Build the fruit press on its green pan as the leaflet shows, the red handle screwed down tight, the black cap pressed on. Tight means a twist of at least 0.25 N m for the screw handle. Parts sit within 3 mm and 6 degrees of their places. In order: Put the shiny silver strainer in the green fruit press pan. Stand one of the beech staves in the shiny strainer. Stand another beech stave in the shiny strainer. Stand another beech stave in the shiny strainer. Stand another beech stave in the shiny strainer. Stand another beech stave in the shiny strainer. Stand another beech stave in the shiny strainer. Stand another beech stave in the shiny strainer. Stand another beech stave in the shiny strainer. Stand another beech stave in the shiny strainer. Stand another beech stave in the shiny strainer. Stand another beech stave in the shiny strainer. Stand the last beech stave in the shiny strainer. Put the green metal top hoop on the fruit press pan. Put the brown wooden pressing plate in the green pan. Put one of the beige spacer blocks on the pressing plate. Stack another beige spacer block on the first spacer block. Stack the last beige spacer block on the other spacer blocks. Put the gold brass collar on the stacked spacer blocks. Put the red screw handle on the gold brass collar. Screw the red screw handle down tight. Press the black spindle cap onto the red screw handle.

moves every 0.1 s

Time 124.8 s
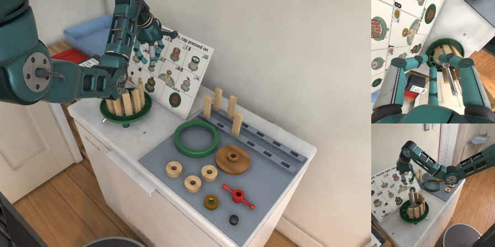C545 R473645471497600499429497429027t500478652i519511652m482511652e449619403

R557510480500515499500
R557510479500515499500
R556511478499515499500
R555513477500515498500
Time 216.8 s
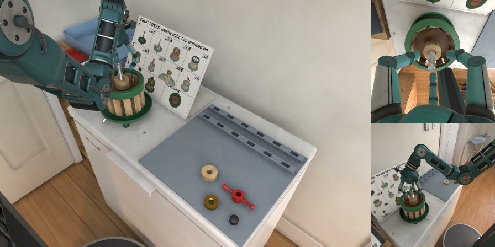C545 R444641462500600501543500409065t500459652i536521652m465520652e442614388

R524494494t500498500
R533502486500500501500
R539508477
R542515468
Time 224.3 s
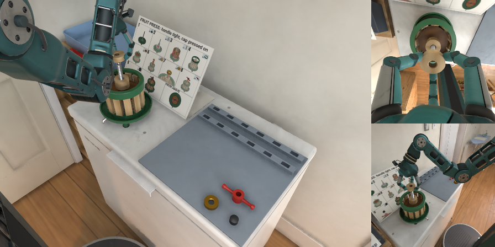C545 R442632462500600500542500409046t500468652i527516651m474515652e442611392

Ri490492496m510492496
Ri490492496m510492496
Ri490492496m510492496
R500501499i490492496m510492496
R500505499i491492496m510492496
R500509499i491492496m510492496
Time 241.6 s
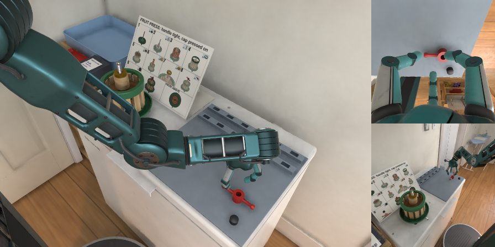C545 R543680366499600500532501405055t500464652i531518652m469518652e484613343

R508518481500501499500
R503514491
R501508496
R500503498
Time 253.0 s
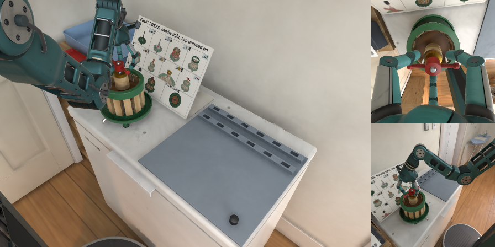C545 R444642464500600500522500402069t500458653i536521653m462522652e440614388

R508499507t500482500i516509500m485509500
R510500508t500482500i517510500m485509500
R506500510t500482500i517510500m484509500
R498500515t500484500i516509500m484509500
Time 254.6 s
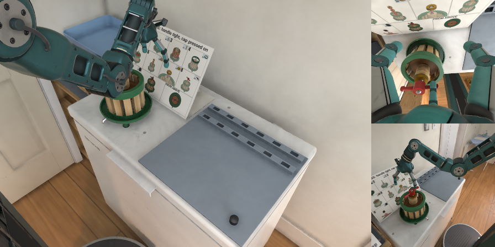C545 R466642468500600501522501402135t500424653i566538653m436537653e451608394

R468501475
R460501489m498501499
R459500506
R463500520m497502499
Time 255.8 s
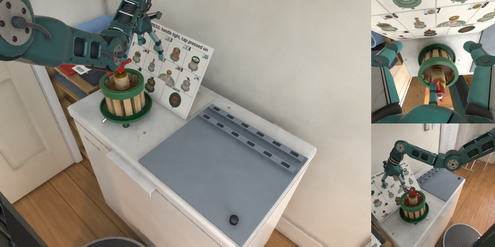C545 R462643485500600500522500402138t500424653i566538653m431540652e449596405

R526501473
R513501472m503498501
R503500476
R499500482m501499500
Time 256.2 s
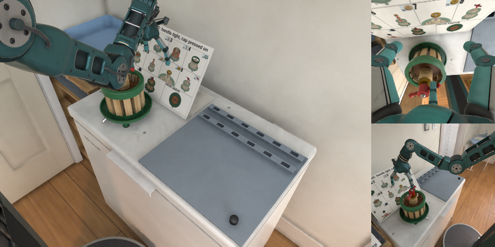C545 R468643474500600501522501402135t500424653i566538653m435537653e452604397

R498500490
R498500496
Rm498501500
hold
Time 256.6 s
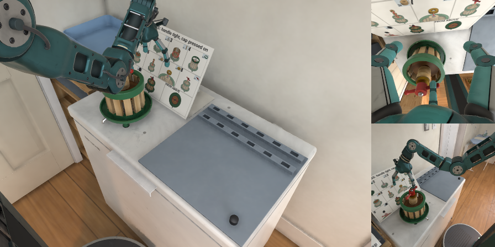C545 R467643473500600500522500402134t500424653i566538653m436537653e452606395

Rm497502499
Rm497502499
hold
R498500500m496502499
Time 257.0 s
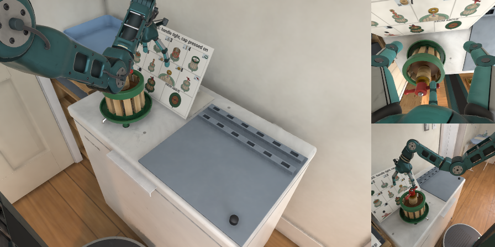C545 R467643473500600500522500402135t500424653i566538653m435537653e452606395

hold
R499500500
R500500500m496502499
hold
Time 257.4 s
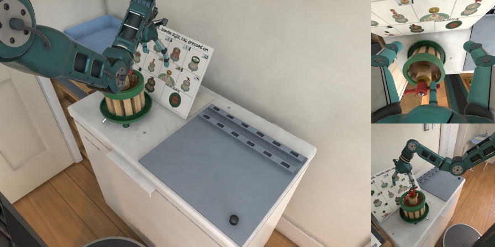C545 R467643473500600500522500402136t500424653i566538653m434538653e452606396

R500500498
R497500492
R493500484
R482500478m498501499
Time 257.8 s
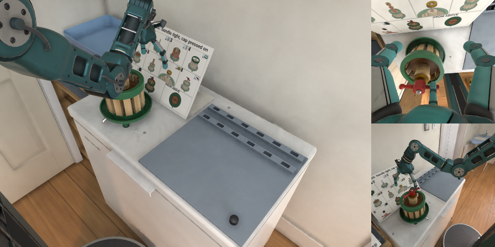C545 R465643469500600500522500402136t500424653i566538653m433538653e451608393

R472500477
R463500487
R460500502m498501499
R464501519
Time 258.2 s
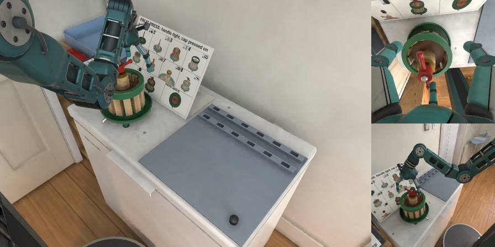C545 R450643465500600500522500402136t500424653i566538653m433538652e444613388

R473501531
R487500538
R501500540m499500500
R517499536
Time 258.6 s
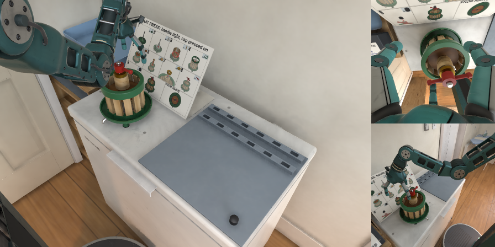C545 R446644481500600499522499402138t500424653i566538653m432540652e441605399

R529499528m501499500
R539500515
R542500501m503498501
R538500485m504498501
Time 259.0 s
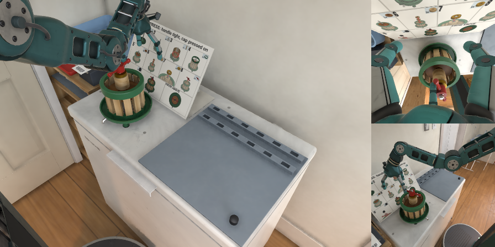C545 R461643486500600500522500402138t500424653i566538653m432539652e449596405

R530500472
R516501462m503498501
R502501458m502499501
R486501461
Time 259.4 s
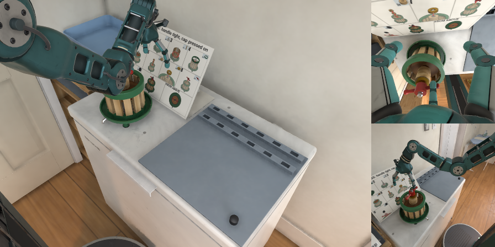C545 R467644470500600501522501402134t500424653i566538653m436537653e452607395

R473500469m499501500
R464501483
R459501496m497502500
R461501512m496502499
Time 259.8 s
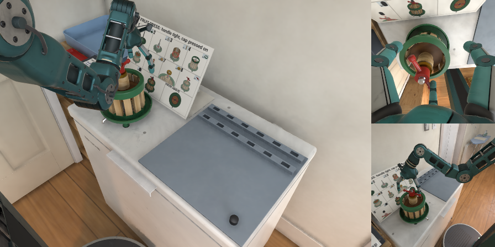C545 R452644464500600501522501402134t500424653i566538653m436537654e444614388

R468500525m496502499
R480500536m496502499
R493500541m497502499
R509500539
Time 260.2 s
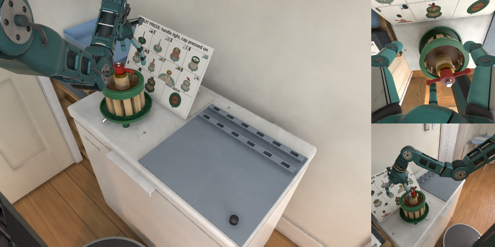C545 R445644479500600499522499402137t500424653i566538653m432539652e441606398

R523500533
R535500520
R542499507m502499500
R541500491
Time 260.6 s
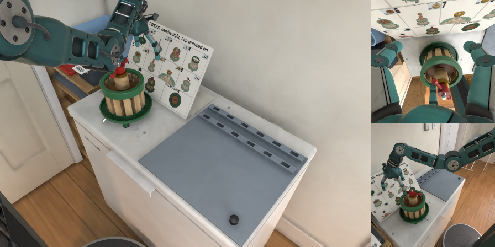C545 R459644486500600500522500402138t500424653i566538653m431540652e448596405

R535500478m503498501
R523501466m503498501
R510501460m503498501
R493501460
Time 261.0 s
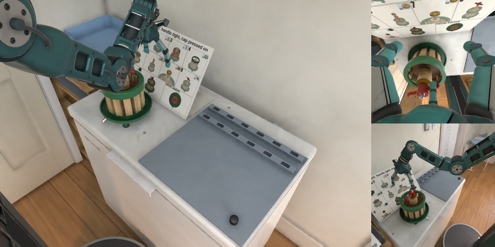C545 R468644472500600501522501402135t500423653i566538653m435537653e452605396

R479500465
R467501475
R461501488
R460501505m497502499
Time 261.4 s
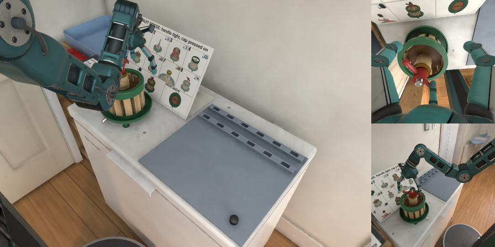C545 R454645464501600501522501402134t500424653i566538653m437536653e445614387

R464500519
R473500530m496503499
R485500535m496502499
R498500532
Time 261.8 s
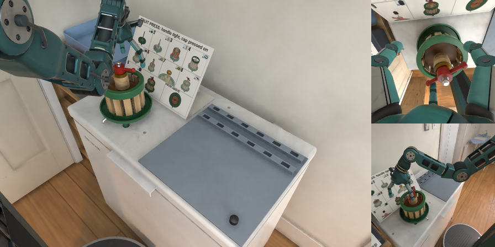C545 R444645476501600499522499402137t500424653i566538653m433539652e441608395

R506499525
R509499518
R508498513m503498501
R506498509
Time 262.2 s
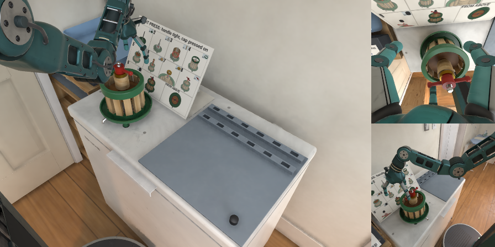C545 R447645481500600499523499403143t500424653i566538653m425543649e442602401

Rm510494504
Rm513493505
R503498504m515491505
Rm517490505
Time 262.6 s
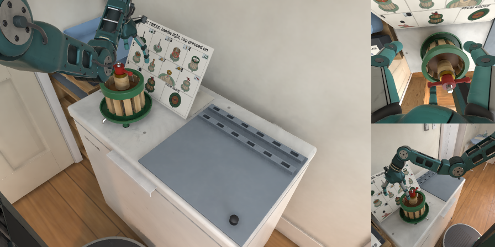C545 R447645482500600500523500403143t500424653i566538653m424544649e442602401

R504499506m519489505
R506499507m520488506
Rm521488506
R506498506m523487506
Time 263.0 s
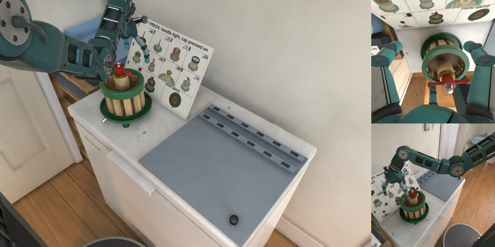C545 R447645482500600499523499403142t500424653i566538653m426543650e443601402

Rm525486506
Rm526485506
R504499505m527484505
R500499500m528484505
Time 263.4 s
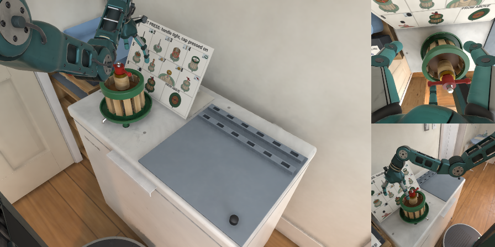C545 R447645482500600499523499403140t500424653i566538653m428541650e443601402

R496498495m529483505
R495497492m527484504
R497495491
R499491491
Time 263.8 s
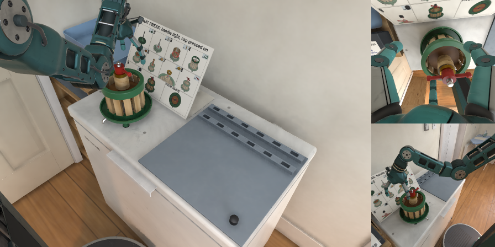C545 R444643478500600500522500402127t500424653i566538653m445532655e441605398

R501487493m512493501
R501484494m506497501
R501481494t500502500i499499500m500500498
R502481493t500507500i494496500m492505498
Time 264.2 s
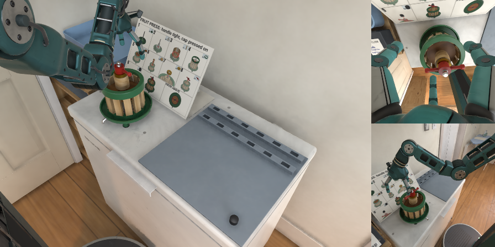C545 R445636475500600501522501402119t500425653i565538653m453527654e441606398

R506484489t500512500i491495500m491505498
R514490481499499501500t500514500i491495500m492505499
R522496473t500512500i491495500m495503499
R530504465t500509499i491495499
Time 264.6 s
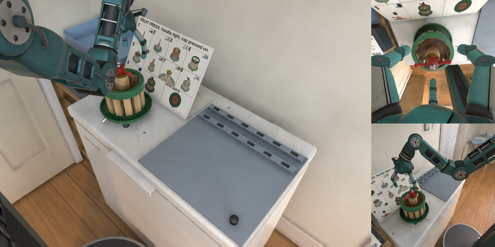C545 R451633467499600500523500403107t500441653i554531653m444532653e444608395

R535511458t500506500i491495500
R538515454499500501500t500505500i490494500
R539517452t500505500i489494500
R540519451498499501500t500505500i490494500
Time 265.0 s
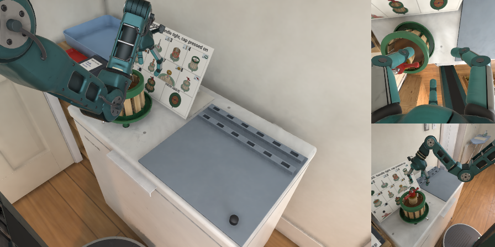C545 R468639447498600500523500403094t500448652i542524653m443533653e450617381

R539519452t500505500i490494500
R538519452t500507500i490494500
R537520451t500511500i489494500
R537520451t500512500i490494500
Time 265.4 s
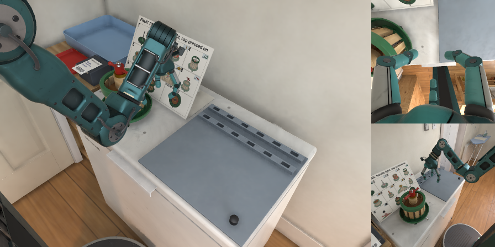C545 R484647427498600499524500403078t500458653i530517653m443533653e454622367

R537519450t500512500i495497500
R536519450t500509500i499499500
R536519450499500500500t500503499i494496498m508495500
R536520450t500502500i498499500m501499500
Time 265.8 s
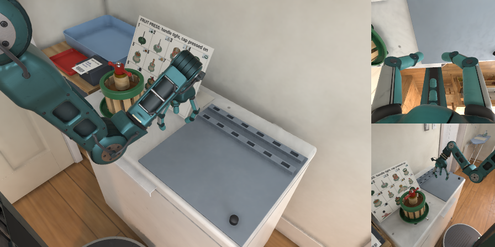C545 R500656405498600499524499403064t500468652i524514652m447531653e456625356

R535519450t500504500m505497500
R534519449m507496500
R534519449500500500500m510494500
R534519448m510494500
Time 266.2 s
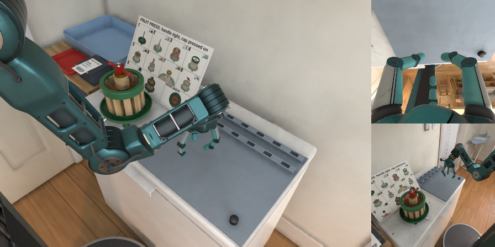C545 R515664384497600500524500403056t500472652i524514653m454526653e460625348

R534519448500500499500m510494500
R533518448m510494500
R532519447m511494500
R531520448500500499500m511494500
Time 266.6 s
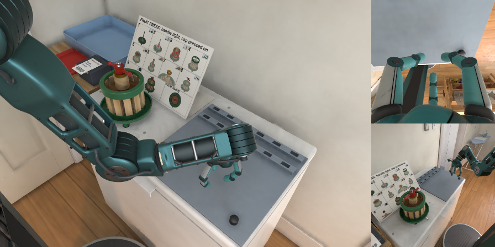C545 R529672362498600500524501403046t500472652i524514653m467519653e468623342

R529521449500501498500m511494500
R525522455t500505498i493496497m505497498
R519523463t500499500i501500500m502499500
R511520476t500499500m502499500
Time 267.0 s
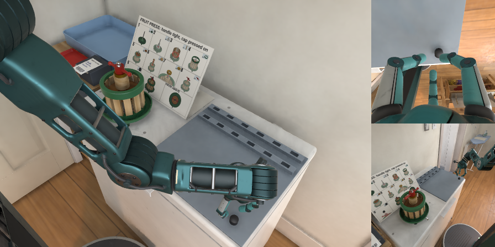C545 R539682344499600501523501403039t500473652i522513652m474515652e477618335

R505516488t500497501i503502501
R502511495500500499500
R501506497
hold
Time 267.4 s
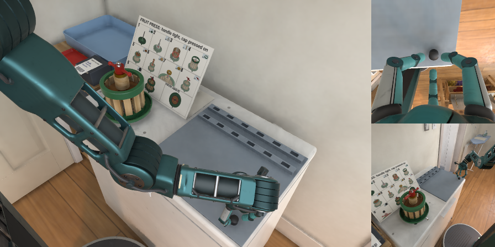C545 R539686341500600501523501403040t500472652i524514652m475514652e480616333

hold
hold
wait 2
R501500501
hold
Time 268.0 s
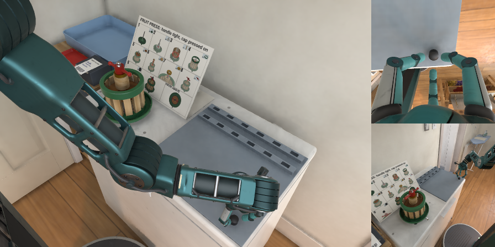C545 R540686342500600501523501403040t500472652i524514652m475514652e480616333

R501500501
hold
hold
hold
R500508500
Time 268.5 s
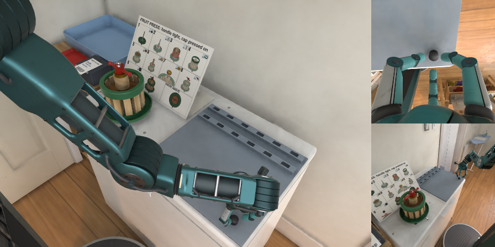C545 R540686342500600501523501403040t500472652i524514652m475514652e480616333

R500517499
R500519499
R501516500
R501509500
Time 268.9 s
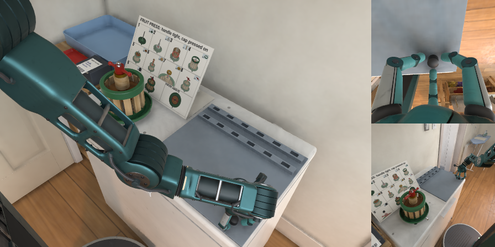C545 R540694342499600501523501403040t500472652i524514652m475514652e482614332

R500503500
R500500500
Rt500502500i498499500m502499500
Rt500508500i493496500m507496500
Rt500512500i490494500m510494500
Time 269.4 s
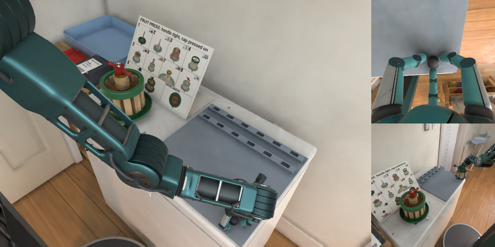C545 R540694342500600501523501403031t500477652i520512652m479512653e483614332

Rt500512500i490494500m510494500
Rt500506500i495497500m505497500
Rt500502498i496498497m504498497
Rt500505496i491495494m508495494
